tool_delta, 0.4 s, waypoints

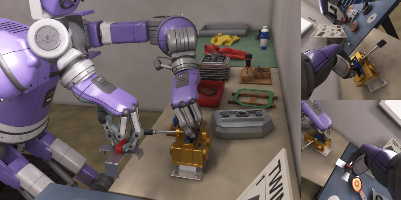R -74 282 498, 0 100 0, 95 0 -32, 7, tips 15 36 124, 24 58 125, 6 58 125, -10 43 56. L 81 337 640, 31 94 -11, 33 0 95, 17, tips 15 -25 124, 15 -69 126, 6 -44 74, -10 -40 66. Base. Camera 431, -3 37 93, 100 7 0

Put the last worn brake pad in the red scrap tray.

R500500499500500501493t500513495i498494498m500493497r500499501 L500501502500499500499t500500500i500501500m500500500r500500499 B500500500
